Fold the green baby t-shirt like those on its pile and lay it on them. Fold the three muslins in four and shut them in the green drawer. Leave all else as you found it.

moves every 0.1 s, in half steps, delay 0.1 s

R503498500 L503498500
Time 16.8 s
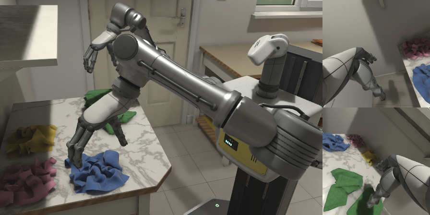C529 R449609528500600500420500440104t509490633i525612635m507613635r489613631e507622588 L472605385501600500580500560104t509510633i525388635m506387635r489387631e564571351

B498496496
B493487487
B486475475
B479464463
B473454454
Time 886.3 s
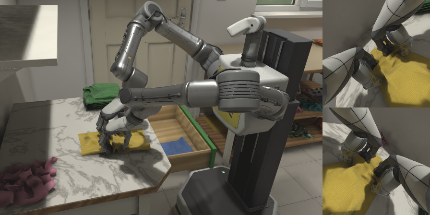C529 R464661482499600499417499445026t516534632i525575634m507577634r489577632e494564570 L471661460499600500600501499035t515473633i525422635m506421635r489421632e556574407

R500504503t498496501i500497500m500498500r500495500 Lt500498500i500501500r500504500
R500506503t498495502m500499501r500496500 L503506500t501492499i500503499m500501499r500506500
Rt498495502i500501501r500497500 Lt501491499i499504499m500502499
Rt499496501 Lt500493499
Rt499496501m500499501r500498500 Lt500497500
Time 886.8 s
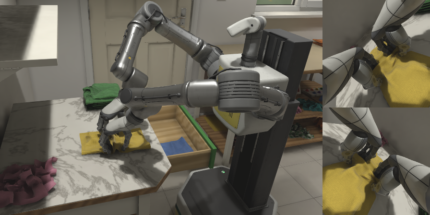C529 R464661482499600499417499445022t516534633i524570634m507574634r489570632e494564569 L471661460499600500600501499032t515471633i525424635m506422634r489426631e556574407

R502506504 Lt500498500i500503500r500501500
Rt499496501m500500501r500501500 L503508500t500493499i500505499m500502500
Ri501502501m500499501r500505500 Lt500491498i499507499m500503500r500502500
Rt499496501 L503506500t501487496i499509498m500505499
Rt500498501i501501501r500501500 Lt500489496i499509498m500505499r500502500
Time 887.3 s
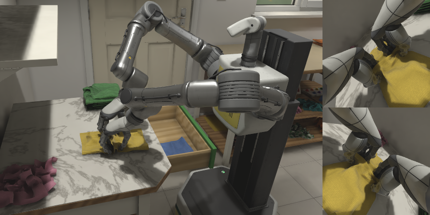C529 R464661482499600499417499445025t515531633i525571635m507573635r489571632e495564569 L471661460499600500600501499020t517462632i525428634m506425634r489428631e556574407

R502506504t500501500i500499500m500499500r500497500 L503506500t500492497i499508498m500504499r500503500
R502504504t500508498i499496499m499497499r500495500 L503506500t499495499m500503500
Rt501515496i499492498m499495499r500495500 Lt499497500r500502500
Rt501513497r500497500 L503506500t498499501i500504500r500502500
R500506503t500507498 Lt498500501m500502501r500502500
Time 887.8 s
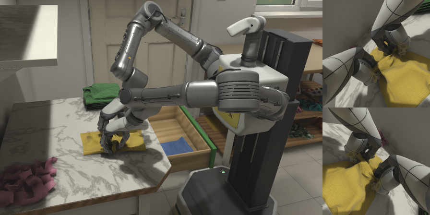C529 R464661482499600500417499445012t517540631i524567634m506570634r489567632e495564570 L470661460499600500600501499005t518453630i524434633m507430633r489431631e556574407

Rt499500501i500498500m500498500r500498500 Lt498502501i500502500r500502500
Rt498497501i500501500 Lt498504502i500501501r500503500
Rt499498501i500500501r500498500 L503508500t498504502i500500501
Rt499499500r500498500 Lt499503501r500502500
R502506504t499502500i500499500m500498500 Lt499499500i500501500m500501500r500502500
Rt500509497i500495498m500496499 L503508500t500494498i500504499m500503500
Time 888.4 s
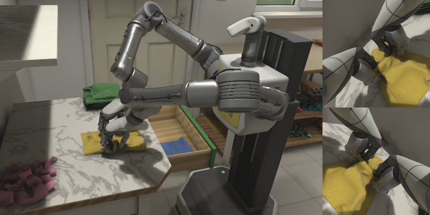C529 R464661482499600499417499445008t517541632i524564634m506568634r489564632e494564569 L470661460498600500600502499008t517457632i524435634m507432634r489435631e556574407

Rt500511496i499494498m500495499r500499500 Lt500491497i499506498m500504499
Rt500510496i499494498 Lt500490496i499507498m500504499r500501500
Rt500508497r500499500 L506506499t500491496i499507498m500504499
Rt500508497i499494498m500497499 Lt500491497r500501500
Rt500508497r500499500 L503506500t500492497
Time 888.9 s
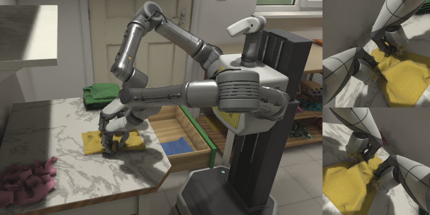C529 R464661482499600499417499445002t518546631i524562634m507565634r489563632e494564569 L471661460499600501600501499001t518453631i525436634m507435633r489437631e556574407

Rt500508497 Lt500491497i499508498r500501500
Rt500508497m500497499 L503508500t500491497m499503500
Rt500508497 Lt500491497r500501500
Rt500509497i500493498 Lt500490496i499508497r500502500
Rt500509497r500499500 Lt500490496i499509497m500504499
Rt500509497i499493498m499496499 L503506500t500490496
Rt500509497 Lt500489496
Rt500509497i499493498r500498499 L503508500t500489496
Rt500510496 Lt500489496
Rt500510496 Lt500489496
Rt500510496r500499500 Lt500489495r500501500
Rt500510496 Lt500489495
Rt500510496i499492498 Lt500489495
Rt500510496m500495499 L503506500t500489496
R499504504t500510496 L503504500t500489496r500501499
R501500506501502498500t500511496r500499500 L503500500t500489496
R501494506t500511496i499492497r500498500 L504494498498498499500t500489495i498510497
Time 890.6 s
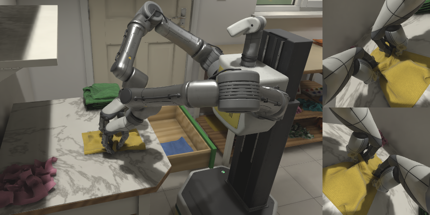C529 R464661482499600499417499445001t518545632i525561634m507564634r489561631e494564570 L471661460499600500600501499000t518453632i525437634m506436634r489439632e556574407

R500488507500502500500t500511496m500495498 L504486498t500489495r500501500
R500480507499502502500t500512496 L503478500500498500500t500489496
R500474507t500512496i498491497 L503472500499496502500t500489496r500501500
R500472507499502502500t500512496 L504470498t500489496m500504499
R497468508499504502500t500512495m499495498r500499500 L504468498499498502500t501488495r500501500
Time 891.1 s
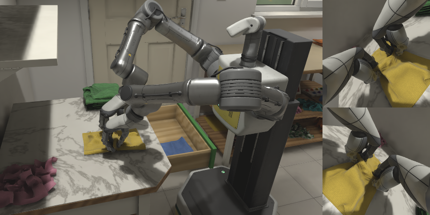C529 R464657482499600499416499446001t518546632i525562635m507564634r489559632e495562571 L471658460499600500600501501000t518453632i525437635m506437634r489440632e557572407

R497466508t500512495i499489496 L504466498500498503500t501488495i498511496
R498462506500502503500t500512495 L503462500499496504500t501488495r500501500
R500460507499502504500t500512495 L503460500t501488495m500504498
R500460507t500512495 L504460498499496502500t501488495
R498460506500502503500t500512495 L502460497499496502500t501488495
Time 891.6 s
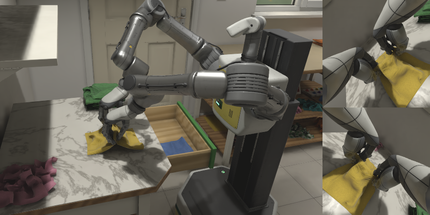C529 R464649483497600498415496447000t518546632i525563635m506563635r489559632e497558574 L471649460496600500600504503000t518453632i524436635m507437635r489441632e561569407

R498460506500502503500t500512495 L502458497499496504500t501488495
R498460506499502504500t500511495e510486510 L501458498t501488495e511482506
R498460509t500512495e511486511 L503458500499496502500t501488495
R498458509499500502500t500511495e509488512 L503458500498496503500t501488495
R498462506499500502500t500511495m500495498e507490510 L504462498t501488495
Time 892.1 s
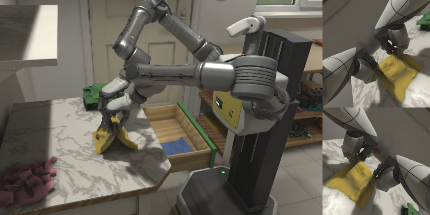C529 R464639483495600496415494448000t518546632i526563635m506563635r489559632e500554577 L471639460494600500600506505000t518453632i524436635m507437635r489441632e564564408

R498466506500500503500t500511495e505494506 L502466497499496502500t501488495
R498476506500502503500t500512495 L502474497t501488495
R500484507t500511495 L501482498499498502500t501488495
R500492507t500511495 L501490498t501488495
Rt500511495 Lt501488495
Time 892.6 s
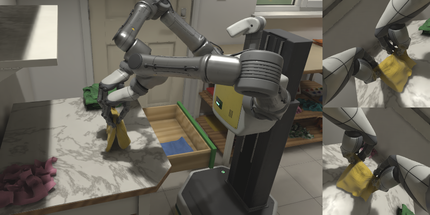C529 R463632483494600495415492448000t518547632i526563635m506563635r489558632e502552580 L471632460492600500599508507000t518453632i524436635m507437635r489441632e566562408

Rt500511496 Lt501488495
Rt500511496 Lt501488495
Rt500511496 Lt501488495
Rt500511495 Lt501488495
Rt500511495 Lt501488495
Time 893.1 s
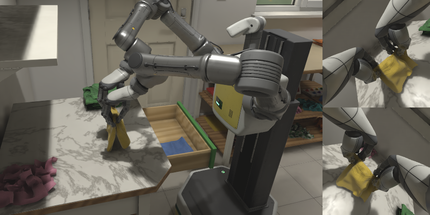C529 R463631483494600495415492448000t518547632i526563635m506563635r489558632e502552580 L471631460492600500599508507000t518453632i524436635m507437635r489441632e567562408

Rt500511495 Lt501488495
Rt500511496 Lt501488495
Rt500511496 Lt501488495
Rt500511496 Lt501488495
Rt500511495 Lt501488495
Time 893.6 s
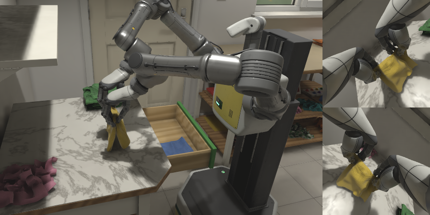C529 R463631483494600495415492448000t518547632i526563635m506563635r489558632e502552580 L471631460492600500599508507000t518453632i524436635m507437635r489441632e567562408

Rt500511495 Lt501488495
Rt500511495 Lt501488495
Rt500511495 Lt501488495
Rt500511496 Lt501488495
Rt500511496 Lt501488495 B495496500
Rt500511496 Lt501488495 B486489500
Rt500511495 Lt501488495 B475480500
Rt500511495 L508492506t501488495 B465473499
Rt500511495 Lt501488495 B457467499
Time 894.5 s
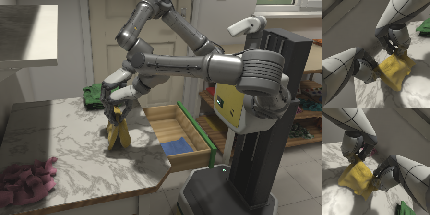C529 R467632488494600496415492448000t518547632i526563635m506563635r489558632e506552585 L474632465492600500599508507000t518453632i524436635m507437635r489441632e570562414

Rt500511495 Lt501488495 B451462499
Rt500511496 Lt501488495 B449460500
Rt500511496 Lt501488495 B449460499
Rt500511496 Lt501488495 B451462499
R498500503t500511495 Lt501488495 B456466499
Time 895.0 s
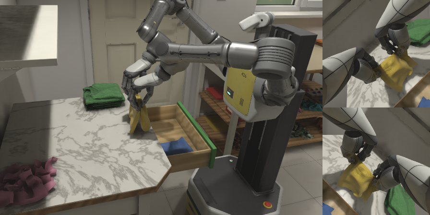C529 R486631518493600495415492448000t518547632i526563635m506563635r489558632e527552617 L494631495492600500599508507000t518453632i524436635m507437635r489441632e591562445

Rt500511495 Lt501488495 B463471500
Rt500511495 Lt501488495 B472478500
Rt500511495 Lt501488495 B483486500
Rt500511496 Lt501488495
Rt500511496 Lt501488495
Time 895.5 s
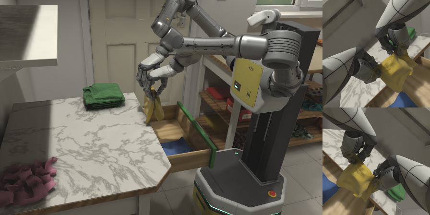C529 R497631534493600495415492448000t518547631i526563635m506563635r489558632e536552630 L504631511492600499599508507000t518453632i524436635m507437635r489441632e599562459

Rt500512496m500495498 Lt501488495
Rt500512495 Lt501488495
Rt500512495r500499500 Lt501488495
Rt500512495m500494498 Lt501488495
Rt500512495 Lt501488495
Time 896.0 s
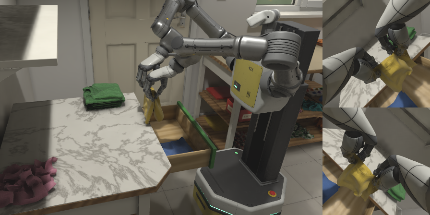C529 R496631533494600495415492448000t518547632i526563635m506563635r489558632e536552630 L504631510492600500599508507000t518453632i524436635m507437635r489441632e599562458

Rt500512495 Lt501488495
Rt500512495 Lt501488495
Rt500512495 Lt501488495
R503498502500500500500t500512495 L503498502500500500500t501488495
Rt500512495 Lt501488495
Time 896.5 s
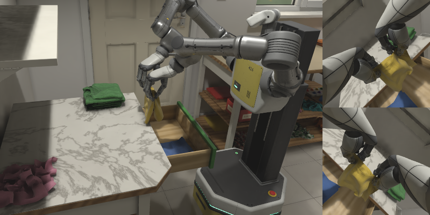C529 R496631534494600495415492448000t518547632i526563635m507563635r489557632e536552630 L504632510492600500599508507000t518453632i524436635m507437635r489441632e599562458

R500498503t501512495 Lt501488495
Rt501512495 Lt501488495
Rt501512495 Lt501488495
Rt501512495 Lt501488495
Rt501512495 Lt501488495
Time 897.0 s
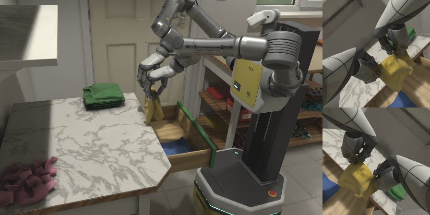C529 R496631533494600495415492448000t518547632i526563635m507563635r489557632e536552630 L504632510492600500599508506000t518453632i524437635m507437635r489441632e599562458

Rt501512495 Lt501488495
Rt501512495 Lt501488495
Rt501512495 Lt501488495
Rt501512495 Lt501488495
Rt501512495 Lt501488495
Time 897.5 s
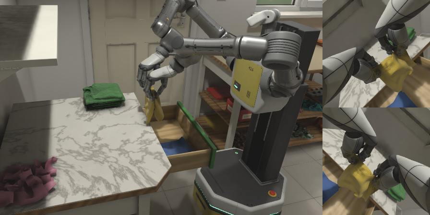C529 R496631533494600495415492448000t518547632i526563635m507563635r489557632e536552630 L504632510492600500599508506000t518453632i524437635m507437635r489441632e599562458

Rt501512495 Lt501488495
R502500507t501512495 L504498505t501488495
R506500512499500502500t501512495 L506500509499500502500t501488495
R511504521498500506500t501512495 L513502520499500504500t501488495
R518508532497498508500t501512495 L520506530498500509500t501488495
R522512540496496509500t501512495 L522510537498500509500t501488495
R521516541496496509500t501512495 L522516540499500512500t501488495
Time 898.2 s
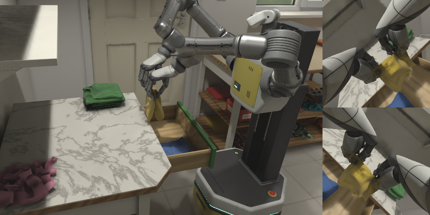C529 R498632537491599493415489448000t518547632i526563635m507563635r489557632e537550633 L506632514489599500599511506000t518453632i524437635m507437635r489441632e599561459

R518520536496496509500t501512495 L518520536499500512500t501488495
R513522530496498509500t501512495 L513522530499500512500t501488495
R507528520494498511500t501512495 L507526520499500512500t501488495
R502532514493500512500t501512495 L503530512497498513500t501488495
R499536512492502514500t501512495e487514487 L501536508499498514500t501488495
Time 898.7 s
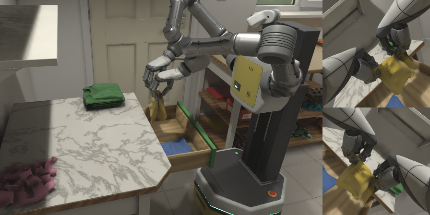C529 R501639545481597487419477446000t518547632i526563635m507563635r489557632e538549639 L509639522477597498597523506000t518453632i524437635m507437635r489441632e595560463

R497540510492502514500t501512495 L500540507498498516500t501488495
R498542506492502514500t501512495 L499542504498498516500t501488495e469524504
R496540505493502512500t501512495 L495540504498498516500t501488495e468528503
R496536502493502512500t501512495 L496536502499498514500t501488495e471532498
R494532501493502512500t501512495 L496532499499500514500t501488495e472534497
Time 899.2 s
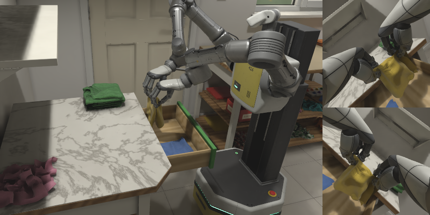C529 R500648546471594481421466449000t518547632i526563635m507563635r489557632e533555636 L508648523466594497594535507000t518453632i524437635m507437635r489441632e589564464

R496528499493502512500t501512495 L495528496499500514500t501488495
R492526497491502511500t501512495 L492528497499498514500t501488495
R490528497491500511500t501512495 L491526496499498512500t501488495
R487526497493500512500t501512495 L488526496499498512500t501488495
R487522497494502511500t500512495 L488520496499498512500t501488495
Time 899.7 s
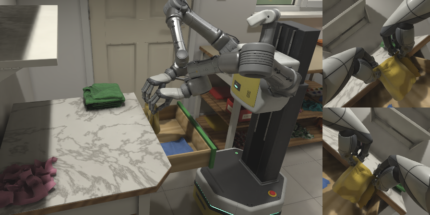C529 R497657545461589475425453453000t518547632i526563635m507563635r489557632e525565633 L504657522454589496588546508000t518453632i524437635m507437635r489441632e582574462

R490518497496502509500t500512495 L488518496499498512500t501488495
R491512498495500506500t500512495 L492512497498500509500t501488495
R496506499496500505500t500512495 L496506499498500506500t501488495
R497500500t500512495 L498502499t501488495
Rt501512495 Lt501488495
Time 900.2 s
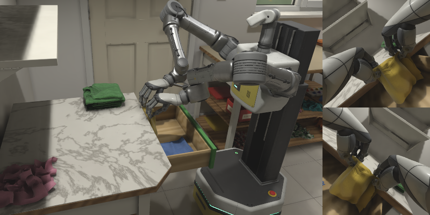C529 R494660544455585472428447455000t518547632i526563635m507563635r489557632e523570631 L502660521448585495585553508000t518453632i524437635m507437635r489441632e580579462

Rt501512495 Lt501488495
Rt500512495 Lt501488495
Rt500512495 Lt501488495
Rt500512495 Lt501488495
Rt500512495 Lt501488495
Rt500512495 Lt501488495
Rt500512495 Lt501488495
Rt500512495 L502496501t501488495
R502496501t500512495 L502494501t501488495
R502492501t501512495 L502490501t501488495
R504488501501500498500t501512495 L504488501501500498500t501488495
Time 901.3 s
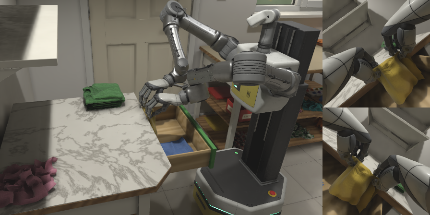C529 R494660544455585472428447456000t518547632i526563635m507563635r489557632e523570631 L501660521447585494585553508000t518453632i524437635m507437635r489441632e580579462

R506490502502500497500t501512495 L506490502502500497500t501488495
R508496503502500497500t501512495 L509496502501500496500t501488495
R511504506504500495500t501512495 L510502503501500496500t501488495
R514508505504500495500t500512495 L514508505502500494500t501488495
R516510505504500495500t500512495 L516510505500500493500t501488495
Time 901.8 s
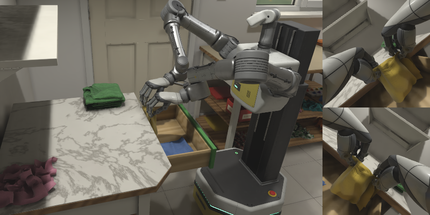C529 R495659545457587474426450455000t518547632i526563635m507563635r489557632e524568632 L503659522450586495586550509000t518453632i524437635m507437635r489441632e581577462

R516512505505500494500t501512495 L518512506500500493500t501488495
R515516507503500492500t501512495 L518514506500500493500t501488495
R515518507503500492500t501512495e500502493 L515518507502500491500t501488495
R518520506504500491500t501512495 L515520507500500490500t501488495e493498510
R516520505506500492500t501512495 L516522505500500490500t501488495
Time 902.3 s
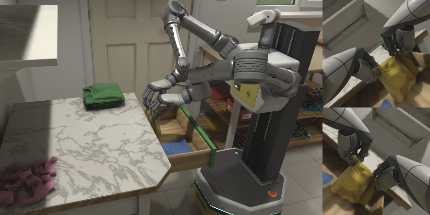C529 R499663546462590477424456453000t518547632i526563635m507563635r489557632e524568630 L507663523456590496589544509000t518453632i524437635m507437635r489441632e580578462

R515522507506500492500t501512495 L518520506500502490500t501488495
R515524507506500492500t501512495 L518522506501502488500t501488495
R518524506504498491500t501512495 L518522506501502488500t501488495
R520524507504498491500t501512495 L518524506500502490500t501488495
R518524506506498492500t501512495 L518524506500502490500t501488495
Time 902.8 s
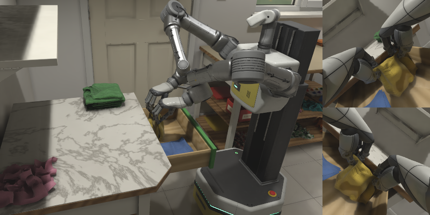C529 R503670547469593481421464451000t518547632i526563635m507563635r489557632e523570628 L511669525464593497593536508000t518453632i524437635m507437635r489441632e579578464

R518522506507498490500t501512495 L518524506501500488500t501488495
R518522506506498489500t501512495 L518524506501500488500t501488495
R518524506506500489500t501512495 L518524506501502488500t501488495
R518526506507500490500t501512495 L517524508501502488500t501488495
R518524506507498490500t501512495 L518524506501502488500t501488495
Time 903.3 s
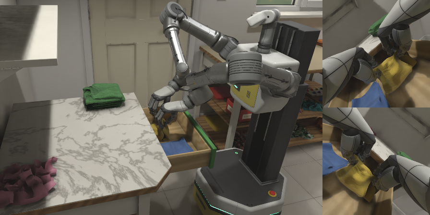C529 R508676549478596486419474448000t518547632i526563635m507563635r489557632e522572627 L516676526474596498596526507000t518453632i524437635m507437635r489441632e577580464

R520524507506498489500t501512495 L518524506501502488500t501488495
R520524507506498489500t501512495 L520524507501502488500t501488495
R518522506507498490500t501512495 L520522507500502487500t501488495
R518520506507498490500t501512495 L520520507501502486500t501488495
R520520507507498488500t501512495e501500488 L518520506501502486500t501488495
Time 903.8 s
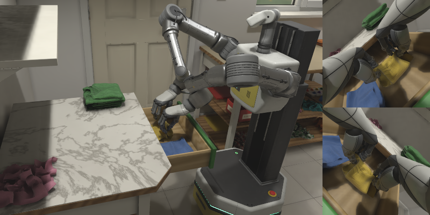C529 R513683551487599491418484446000t518547632i525563635m507563635r489557632e521574625 L521683528484599499599516506000t518453632i524437635m507437635r489441632e575582465

R520520507508498486500t501512495 L518520506501502486500t501488495
R518516506508498486500t501512495 L518518506503502487500t501488495
R518516506507498488500t501512495 L518516506504502485500t501488495e495498506
R518514506506496489500t501512495 L518514506503504487500t501488495
R516512505506496489500t501512495 L515510507501504488500t501488495
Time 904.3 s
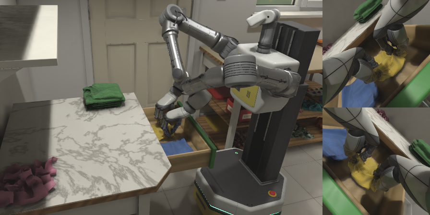C529 R518689552499600498418498443000t518546632i525562635m507563635r489557632e522574622 L526689530498600502600502504000t518453632i524437635m507437635r489441632e574582467

R512508504504498491500t501512495i498489496 L514508505500502490500t501488495
R508506503t501512495 L509504504500500493500t501488495
R505502504502500497500t501512495 L506502502t501488495
R503500502t501512495 Lt501488495
Rt501512495 Lt501488495
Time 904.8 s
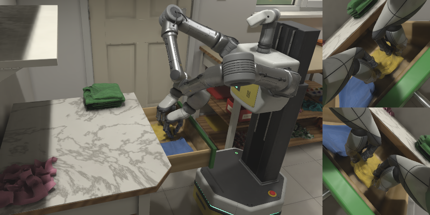C529 R521691553505600502419505442000t518546632i525562635m507563635r489557632e522573621 L528690531504600502600496503000t518453632i524437635m507437635r489441632e573582468

Rt501512495 Lt501488495
Rt501512495 Lt501488495
Rt501512495 Lt501488495
Rt501512495 Lt501488496
Rt500508497i498491497m499496498 L502500501501502498500t500491497i500509498m499503499
R503500502t500506498i498493498 Lt500493497i500508498
R503498502500500497500t500504499i499494498m500497499r500501500 L503498500500500497500t500495498i500507498m500502499
R505498504t499499500i499497499m500499499r500503500 L504498501t499501500i499504499m500502500r500498500
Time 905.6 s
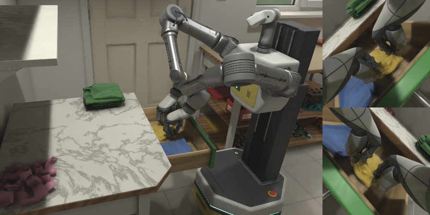C529 R521691553505600502419505442001t518546632i525562635m506563635r489557632e522573621 L529691531505600503600495502000t518454632i525437635m506437635r489441632e573582468

Rt498491502i500503500m500504500r500508500 L506498502500500497500t498509502i500497500m500497501r500493500
R505498504501498498500t499493502i500501500m500501500r500505500 L507498500t499508502i500499500m500500501r500496500
R506496505501498496500t498490502i500505501m500504501r500506500 L506496499500500497500t498510501i500495500m500496500r500495500
R506496505501500496500t499497500i500501500m500500501r500502500 L507496500501500496500t499504500i500499500m501500500r500500499
R506496505501500496500t499495500i500504500m500503500r500505500 L509496502502500494500t499504500i500497500m500497500r500496500
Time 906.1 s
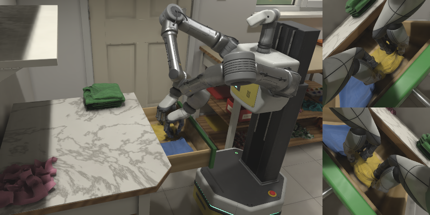C529 R522690554507600502419507441011t516538634i525564635m506565635r489564632e522573622 L530690530507600502600493502011t516462634i525436635m506436635r489435632e574581468

R508494503501500496500t500501500i500501500m500499500r500500499 L509496502t500501500i500499500m500499500r500499500
R509490504502500494500t500497500i500503500m500503500r500503500 L509490502502500494500t499504500i500496500m500496500r500495500
R509484504504500495500t500499500i500501500m500501500r500501500 L510484503502500494500t500501500i500499500m500499500r500499500
R508478503502500497500t499496500i500504500m500504500r500504500 L508478503t499504500i500497500m500496500r500496500
R508474503t500499500i500501500m500501500r500501500 L509474502t500501500i500499500m500499500r500499500
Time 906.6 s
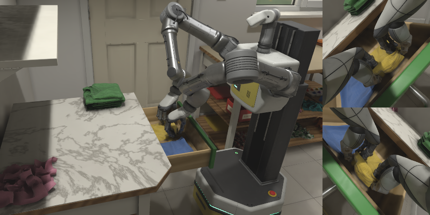C529 R524688555512599504420512442018t516533634i525568635m506568635r489568631e524569623 L532688531513599504599487502019t516467634i525432635m507432635r488431631e576578467

R508468503499500502500t500497500i500503500m500504500r500503500 L508468503499500502500t499504500i500496500m500496500r500496500
R506464502498500503500t500500499i500499500m500501500r500500501 L506464502499500504500t500501500i500499500m500499500r500499500
R502456501497500508500t499497500i500503500m500504500r500503500e520470510 L500456500497502508500t499504500i500496500m500496500r500496500
R494448501496500512500t500499500i500501500m500500499r500501500 L497448498497502510500t500501500i500499500m500499500r500499500e523466503
R491442498496500515500t499496500i500504500m500503500r500504500 L490442497495500514500t499504500i500496500m500496500r500496500
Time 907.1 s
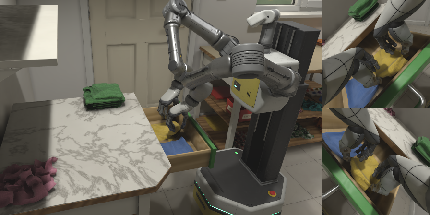C529 R524680555510600503419509442023t515531634i525570635m506571636r489571632e527564626 L533680531510599503600490502026t515470634i525429635m507429635r488428631e579573466

R485438496495500514500t500499500i500501500m500501500r500501500 L485438496495500514500t500501500i500499500m500499500r500499500
R481440495496502512500t499496500i500504500m500504500r500504500 L482440491497498513500t500503500i500497500m500497500r500497500
R478440493494502511500t500499500i500501500m500501500r500501500 L480438487497498513500t500501500i500499500m500499500r500499500
R474438488494504511500t499497500i500503500m500503500r500503500 L479438479497496513500t500502500i500498500m500498500r500498500
R470436487493504510500t500499500i500501500m500501500r500501500e522474514 L475438471499496512500t500501500r500499500
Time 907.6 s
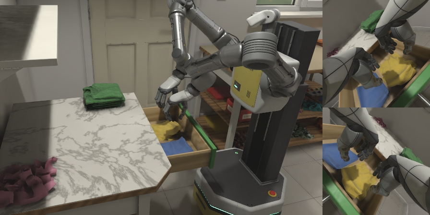C529 R520665554498600498418498442031t515527634i525574635m506575635r489575631e533555631 L528665529498600500600502503033t515474634i525425635m507425635r488424631e587565466

R464436485493504510500t500497500i500502500m500502500r500502500 L471438463500496513500t500502500m500498500r500499500
R459438481491504511500t500499500 L466438456500496513500t500501500m500499500
R457442480494504511500t500498500i500502500m500502500r500502500 L467442454499496512500t500501500i500499500m500499500r500499500e540488480
R461446482496502509500 L468448456500498510500t500501500e537490485
R470458487495502506500 L476458466498498509500e525496487
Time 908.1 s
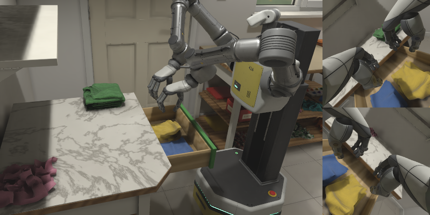C529 R508648549489599492417486446036t514525634i525577635m506577635r489578632e539548636 L518648518487599499599513507036t514475634i525423635m507423635r488423631e600560460

R479472491496502505500 L483472477e513502490
R488484496 L491486488500498503500e504502495
R497494500499500502500
R502498501
hold
